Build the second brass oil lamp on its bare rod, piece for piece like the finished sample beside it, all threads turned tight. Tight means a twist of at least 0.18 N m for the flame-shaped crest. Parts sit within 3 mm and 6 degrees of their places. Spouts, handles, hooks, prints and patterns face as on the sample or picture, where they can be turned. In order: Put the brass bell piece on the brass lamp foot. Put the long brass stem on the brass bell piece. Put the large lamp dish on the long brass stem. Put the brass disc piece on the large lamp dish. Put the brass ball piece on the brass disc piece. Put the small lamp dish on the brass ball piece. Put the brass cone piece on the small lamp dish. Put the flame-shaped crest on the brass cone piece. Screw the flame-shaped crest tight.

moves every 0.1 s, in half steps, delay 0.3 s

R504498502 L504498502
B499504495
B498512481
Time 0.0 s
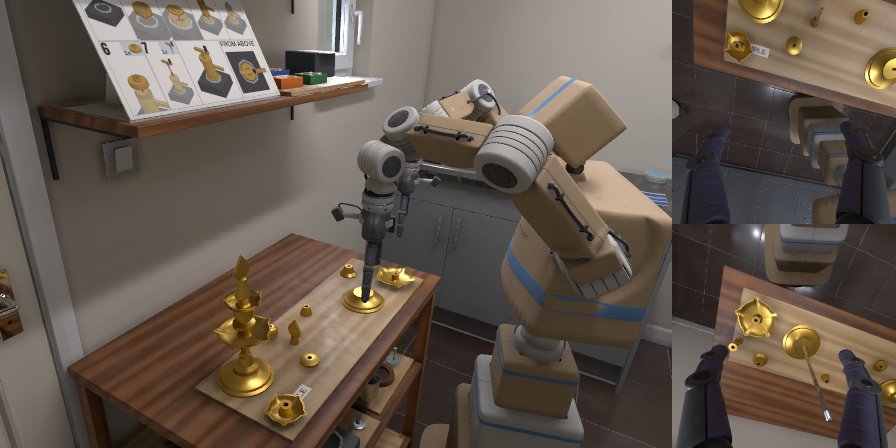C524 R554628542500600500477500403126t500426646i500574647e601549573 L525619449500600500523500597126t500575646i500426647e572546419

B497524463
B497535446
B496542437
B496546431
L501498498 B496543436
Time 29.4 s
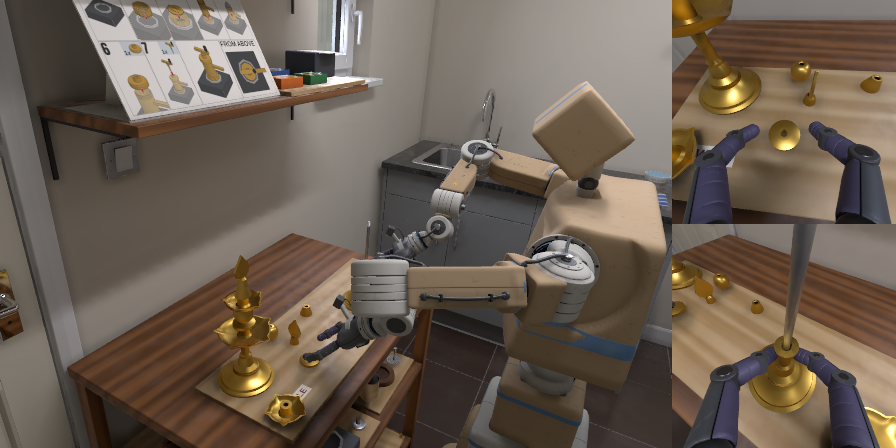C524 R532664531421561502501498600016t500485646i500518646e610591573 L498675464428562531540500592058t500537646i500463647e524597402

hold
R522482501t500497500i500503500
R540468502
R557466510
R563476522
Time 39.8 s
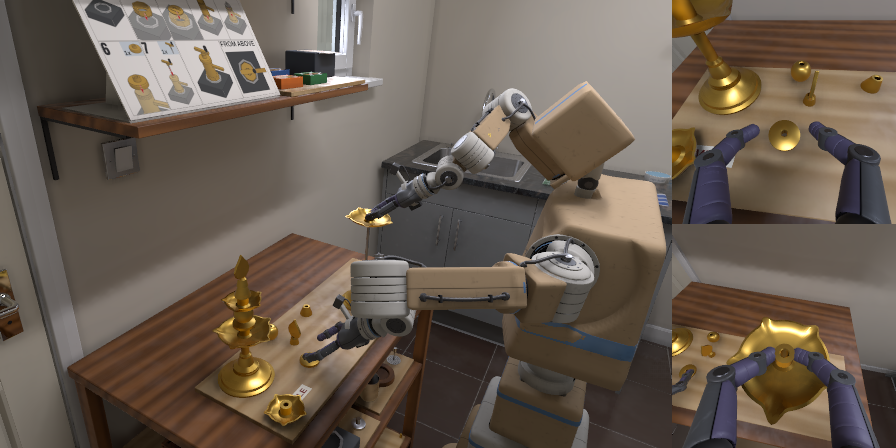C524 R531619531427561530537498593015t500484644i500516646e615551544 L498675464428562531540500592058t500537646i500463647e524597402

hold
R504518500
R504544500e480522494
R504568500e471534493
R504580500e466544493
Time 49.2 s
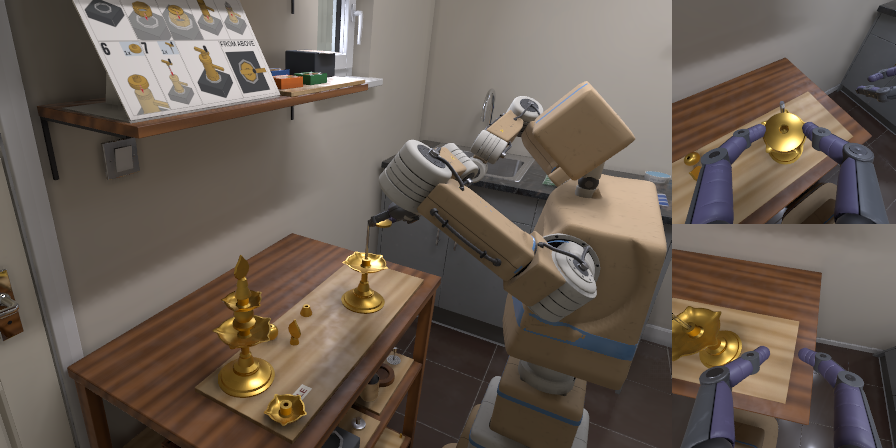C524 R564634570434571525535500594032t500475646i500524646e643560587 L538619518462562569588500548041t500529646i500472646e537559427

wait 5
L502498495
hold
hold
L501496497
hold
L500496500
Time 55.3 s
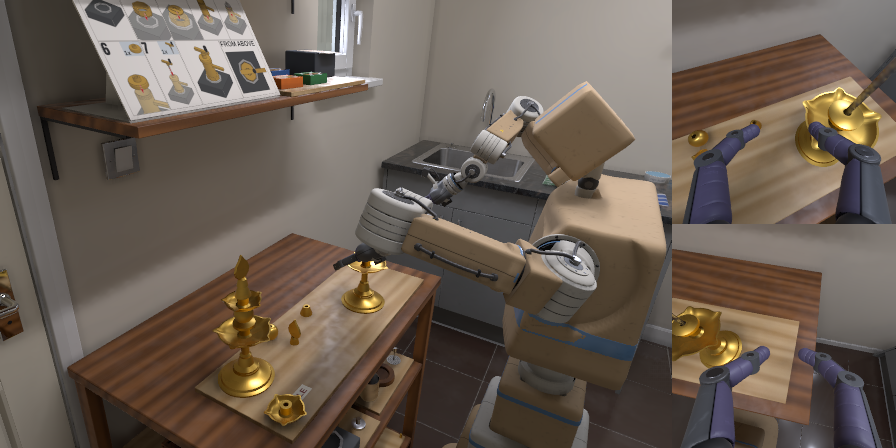C524 R564634570434571525535500594032t500475646i500524646e643561587 L515646510453566559577498564057t500537646i500464646e527579422

L411548448496472495500
L414550449496474495500
L414550449496476495500
L419546451497476497500
L440532463497482497500
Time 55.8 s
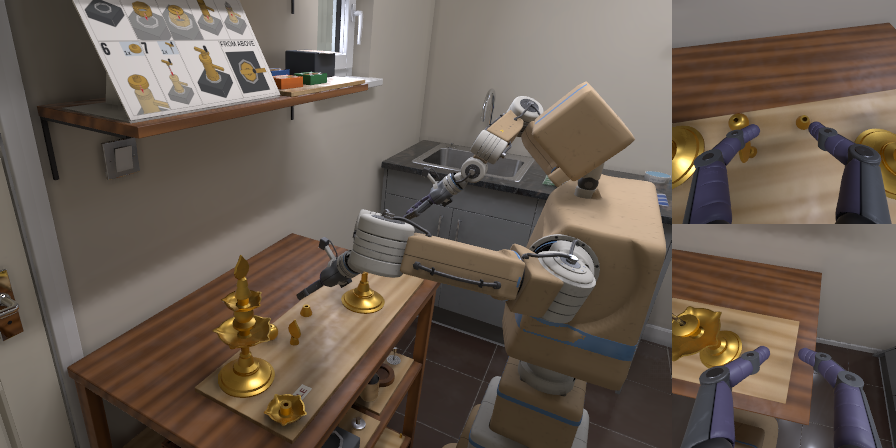C524 R564634569434571525535500594032t500475646i500524646e643561587 L491659496444571543560499580057t500537646i500464646e525586416

L463520477497488499500
L481508487
L492504493500496500500
L497500497
hold
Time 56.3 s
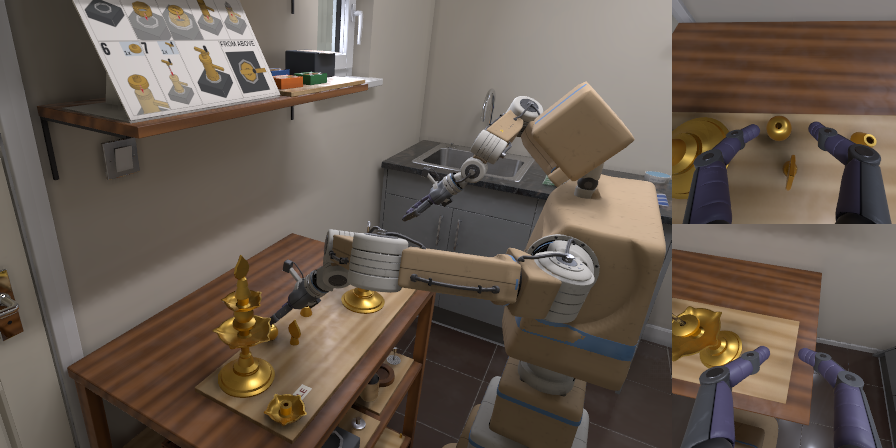C524 R564634569434571525535500594032t500475646i500524646e643561587 L473670486441574530545500589057t500537646i500464646e524593415

hold
hold
L504496498
hold
hold
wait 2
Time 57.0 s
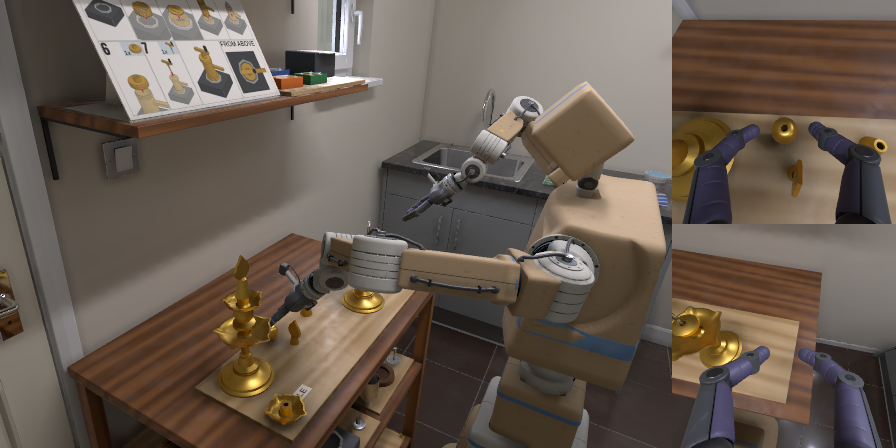C524 R564634569434571525535500594032t500475646i500524646e643561587 L471671485440575529544500590057t500537646i500464646e524593415

L496512502t500499500i500501500
L491530504t500495499i500508499
L491544504t500499500i500501500
L495544502t500493499i500511498
L499536498t500500501i500498501
L501524497
L504510498i500495501
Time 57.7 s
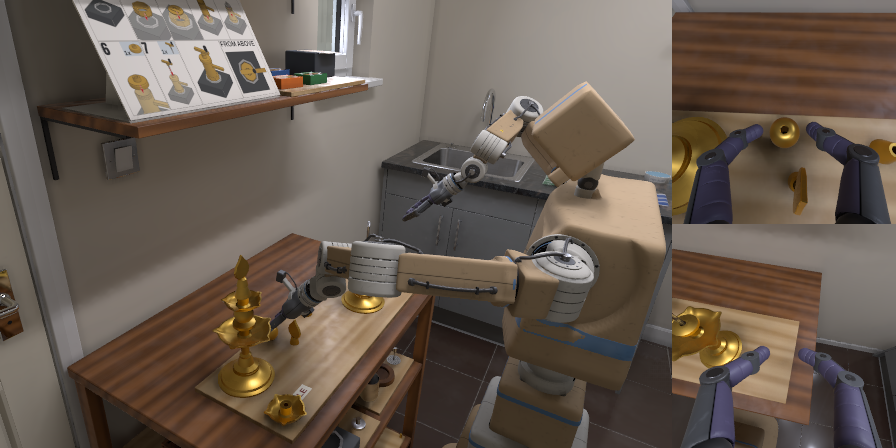C524 R564634569434571525535500594032t500475646i500524646e643561587 L470678486440575529544500590051t500534646i500467646e524597417

hold
Lt500501500
L502498499
Lt500494500i500505500
Lt500494500
L503496501i500505500
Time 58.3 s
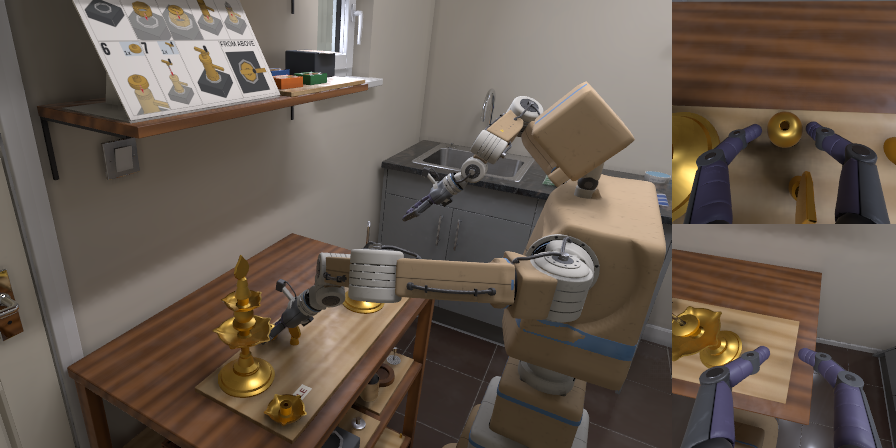C524 R564634569434571525535500594032t500475646i500524646e643560587 L469683486440575529544500590052t500534646i500466647e524601418

Lt500494500i500505500
Lt500494500i500505500
Lt500494500i500505500
Lt500500499i500502500
Lt500486495i500520494
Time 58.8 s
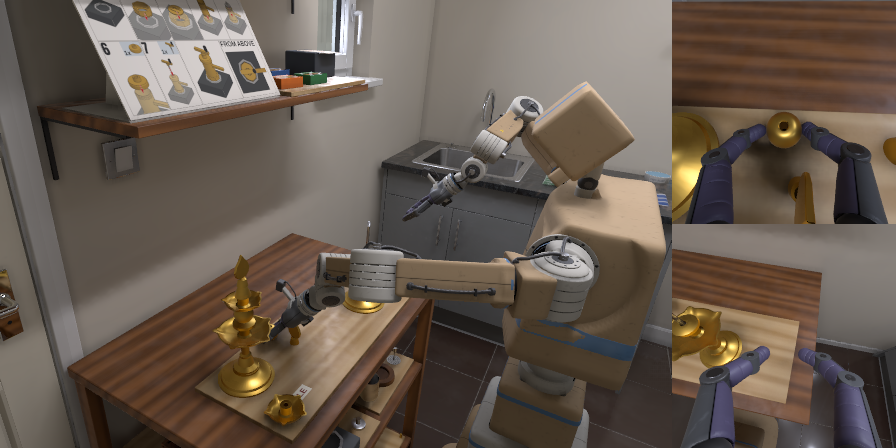C524 R564634569434571525535500594032t500475646i500524646e643561587 L469683486440575529544500590039t500527646i500472647e524601418

Lt500474489i500537483
Lt500464482i500548471
Li500547472
Li500548472
hold
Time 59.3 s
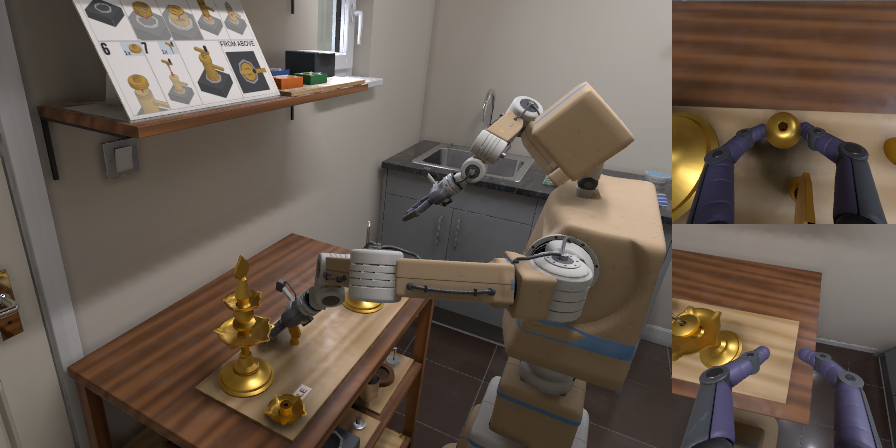C524 R564634569434571525535500594032t500475646i500524646e643561587 L469683486440575529544500590032t500524646i500475646e524601419

hold
hold
hold
L503492501
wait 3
L502484499
L504470498
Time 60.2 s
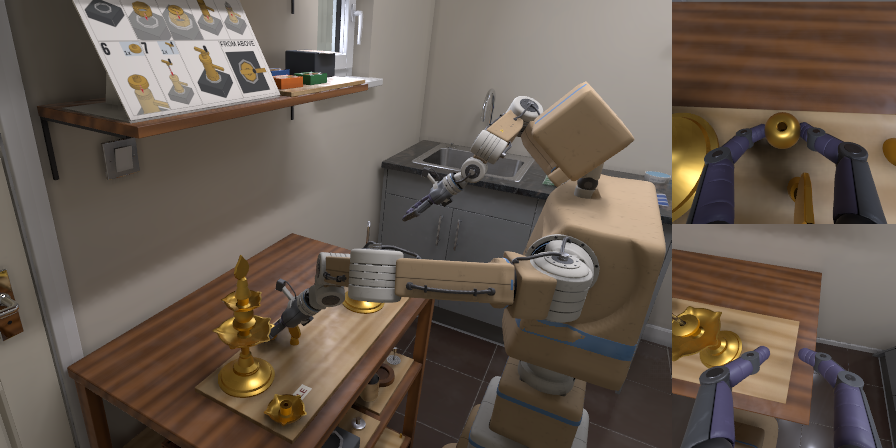C524 R564634569434571525535500594032t500475646i500524646e643560587 L469683486440575529544500590032t500523645i500475646e524601419

L504450500
L512436503498502501500
L533426514498508501500
L556422523500514500500
L571424532500518500500
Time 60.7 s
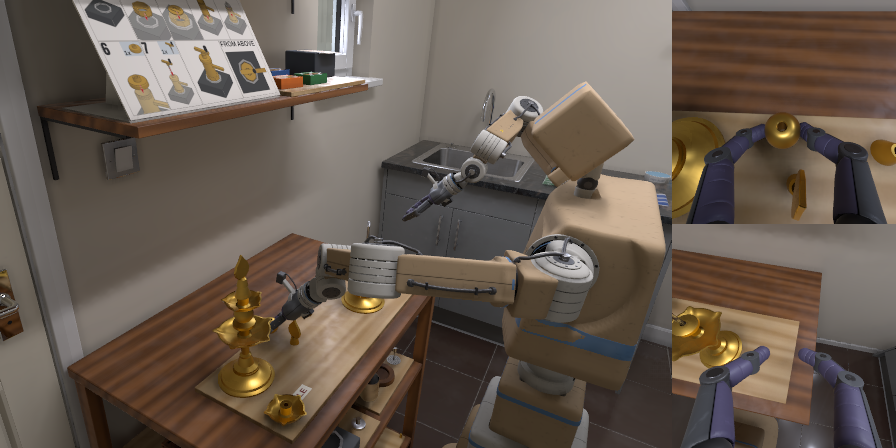C524 R564634569434571525535500594032t500475646i500524646e643560587 L470676486440574530544500590032t500523645i500475646e524598418

L580426537500520500500e508450507
L583430539500522500500
L583432539500522500500
L583432539500522500500
L583430539500522500500
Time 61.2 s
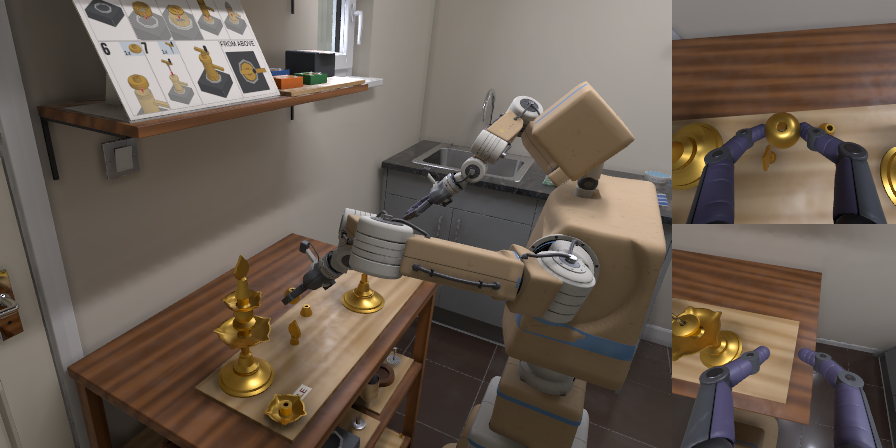C524 R564634569434571525535500594032t500475646i500524646e643560587 L485658493444574537556500583031t500523645i500475646e525586416

L583430539499522498500
L583430538499522498500
L583430539500522500500
L583430539500520500500
L583430538500520500500
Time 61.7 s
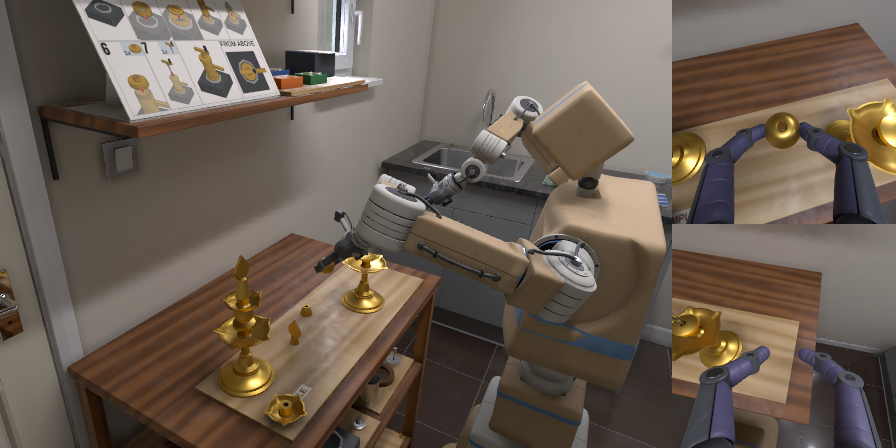C524 R564634569434571525535500594032t500475646i500524646e643560587 L505641504452574547571500571031t500523645i500475646e528575420

L583430538500522500500
L579432535500522500500e530458522
L571440532500518500500e529462520
L554452524500514500500e523472516
L535468515500510500500e513486510
